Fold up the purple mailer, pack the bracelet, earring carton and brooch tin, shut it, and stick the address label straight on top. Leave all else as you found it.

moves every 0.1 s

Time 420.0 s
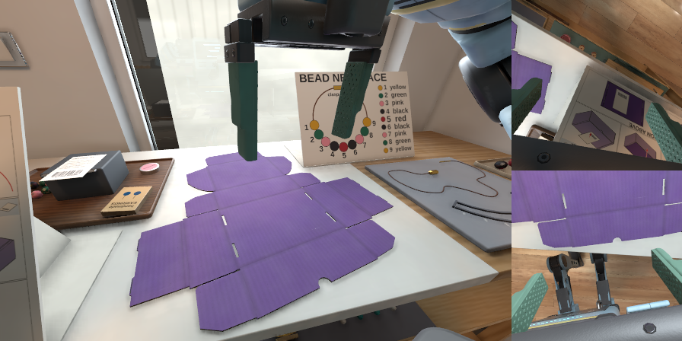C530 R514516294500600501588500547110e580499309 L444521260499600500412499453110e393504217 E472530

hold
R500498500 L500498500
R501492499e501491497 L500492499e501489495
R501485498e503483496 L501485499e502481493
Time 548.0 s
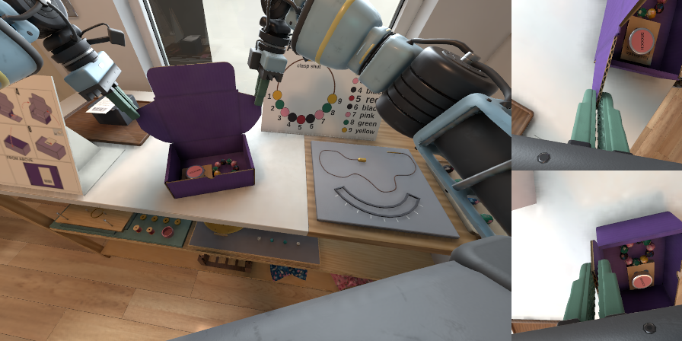C549 R503564369476597496521501402003e564531314 L427563354532595508522501402003e402527275 E487549

R500500500
hold
hold
hold
R500500495500511500500 L502500495500489500500e487495491
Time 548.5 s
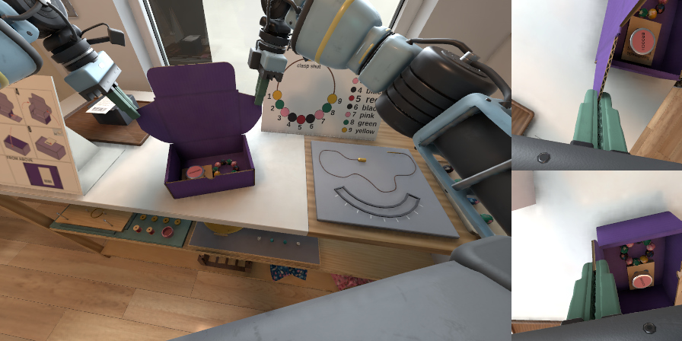C549 R503563369476597496519500402002e564531314 L427563354532595509523501403002e402527274 E487549

R500500490500522500500 L504501489500478500500
R500501487501527501500 L506501486501473500500
R498501487502527501500 L507501487501473500500
R497501486502527501500e520499498 L508502488502473500500
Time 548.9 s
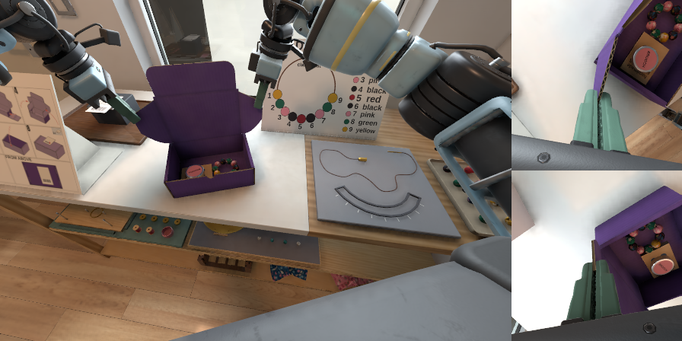C549 R503563363476597507480502402002e574533314 L430563348526594522559503419002e391524266 E487549

R496502486502527502500e517498498 L509502488502473500500
R495502486503526502500 L510502488503473500500
R495502486503526502500 L511503489503473500500
R494502487503527502500 L511502490503473500500
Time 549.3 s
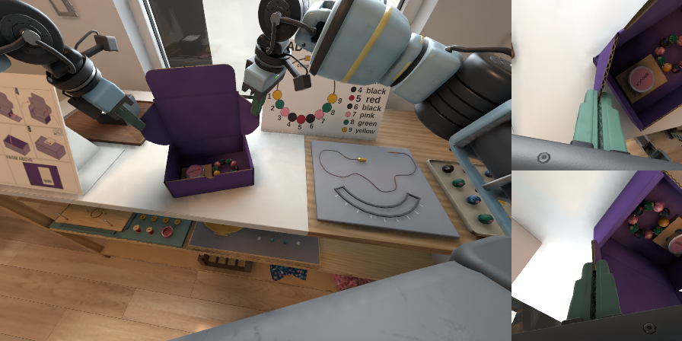C549 R502564358478596519448505415002e580533313 L434564344517592534583505445002e385521259 E487549

R493503488503527503500 L511503492503473499500
R492503488503526504500 L512503493504473499500
R491503489504526504500 L513503493505473499500
R491504490504526504500 L513503494506474498500
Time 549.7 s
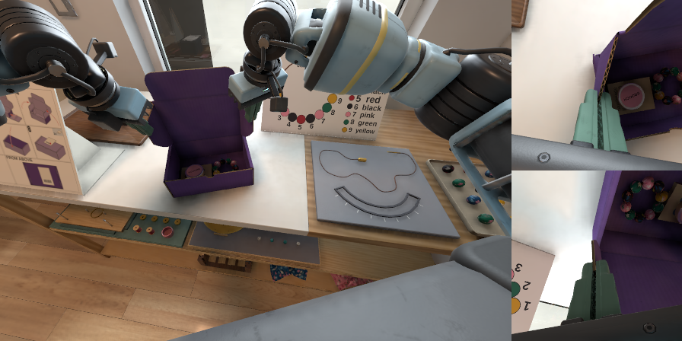C549 R498565353483593532419505442002e580532313 L439565340504590544598505482002e386518259 E487549

R491504490505526505500 L513504495507474497500
R491505490505526506500 L513504495508474497500
R492506490507524506500 L512505495510476498500e512494509
R496511487513516506500 L509510491515484500500e505496503
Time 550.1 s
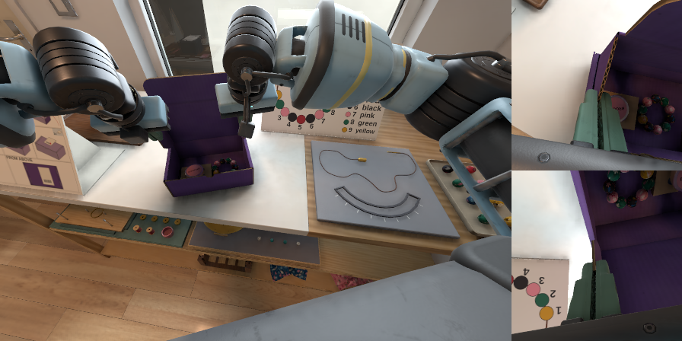C549 R494567348490587548402500479002e576533314 L445568338488583555598500522002e390516262 E487549

R501516485519507506500 L505515487521493503500
R503520484522502505500 L503519485524498505500
R504522485524500505500e507514499 L502521486525500506500
R503524488524500505500e503517500 L502522489525500506500
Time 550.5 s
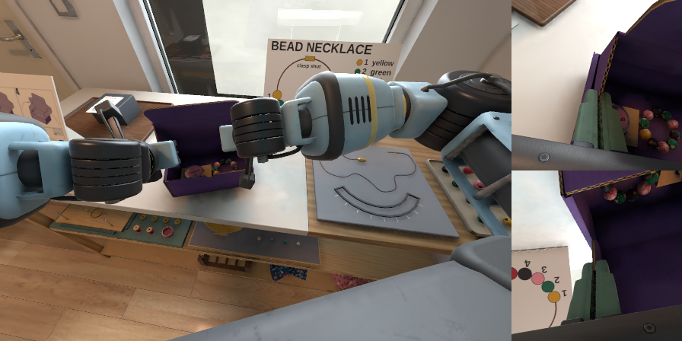C549 R495576342484564575402498481002e580538314 L447577331482558580597498523002e388521262 E487549

R503523490523500505500e498520500 L503520491523499505500
R502515493514500503500 L502513495514499502500
L501503499505500501500
hold
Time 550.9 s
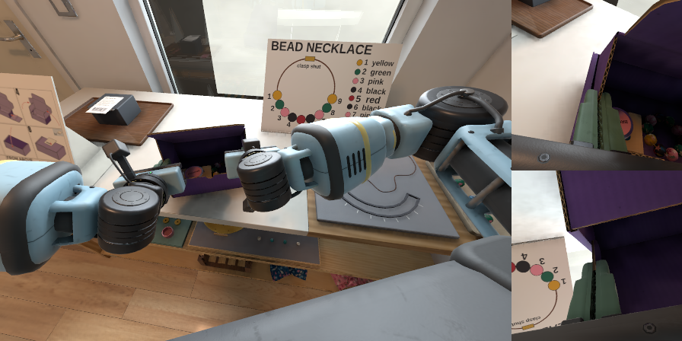C549 R496580340482550585402497481002e580543314 L447581329480542588597498523002e389529265 E487549

hold
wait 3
L501499501
hold
hold
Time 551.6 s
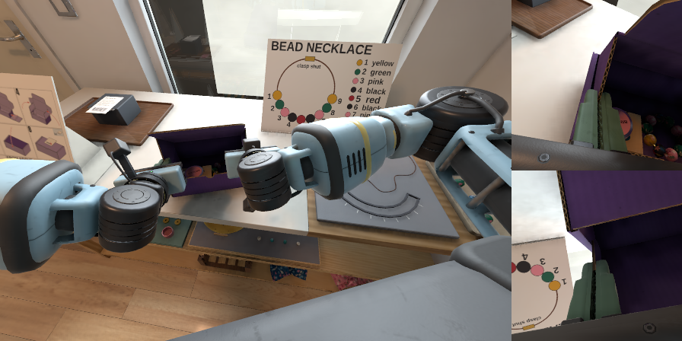C549 R496580340482550585402497481002e580543314 L447581330480543588597498523002e389529265 E487549

hold
R499501499500500500516
hold
hold
hold
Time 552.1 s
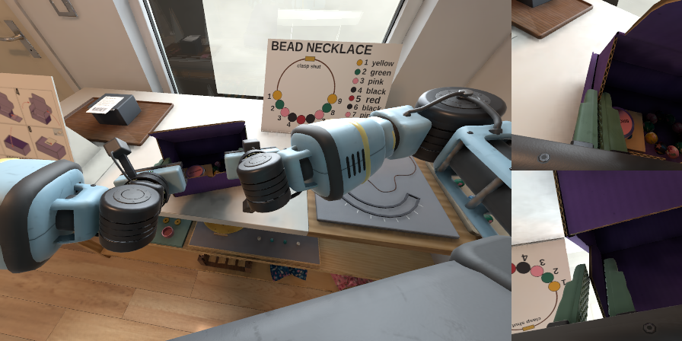C549 R496581340482550585402497481018e579544314 L448581330480543588597498523002e389528265 E487549

R502496495500501500500
R504491485500502500500e494485501
R512488482499501499505e503478500
R524488488498498498500e525481496
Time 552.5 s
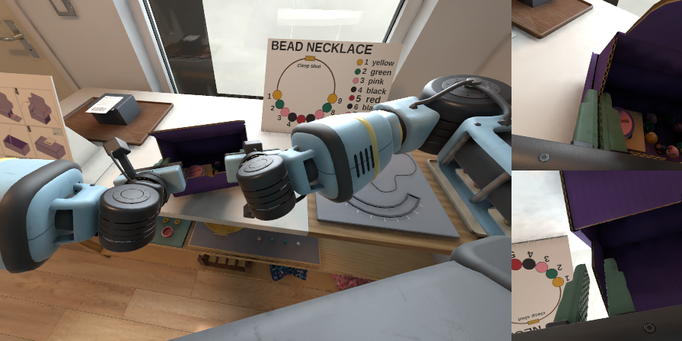C549 R497578335483550585402497482018e579538314 L447581330480543588597498523002e389528265 E487549

R526490497495493497511
R518490502493488496500
R509489504490483494516 L500500500
R505488505487478492500
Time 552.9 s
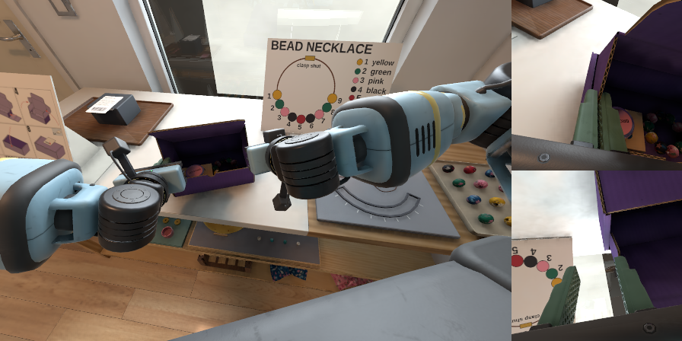C549 R506573334474560576406501466045e596533309 L447580330480543588597498523002e389528265 E487549

R505485506486475491518
R505485505485474491500
R505484505485473491517e519483487
R505483505485473491500e510486492
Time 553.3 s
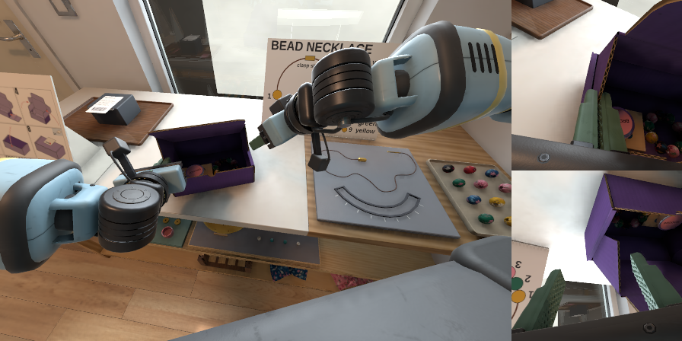C549 R508567337460578548426503433077e607526303 L447581330480542588597498523002e389528265 E487549

R504484504485473491515
R500487502485473491500
R491489499486472491510
R480493497487471490500
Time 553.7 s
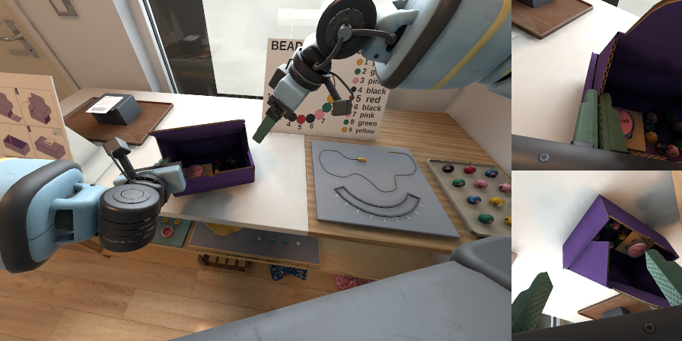C549 R508560338459590513458494410102e602523305 L447581330479542588597498523002e389528265 E487549

R467498494489472491503
R454503492491474492500
R447507490493475492500
R445508490494476493500
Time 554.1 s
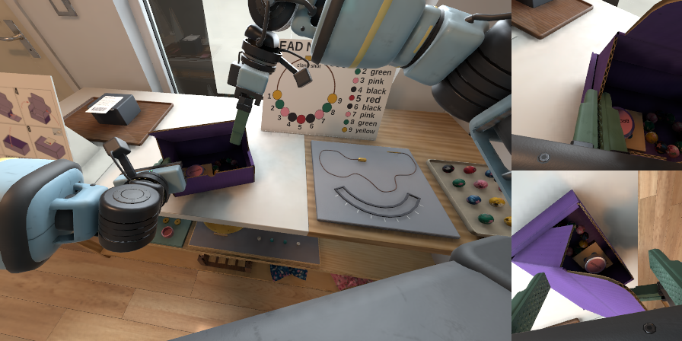C549 R493560335469594487491484402105e575523313 L447581330479543588597498523002e389528265 E487549

R452510490495479494503
R465514489496484496500
R480513492498491497500 L500500500501500499516
R492507496
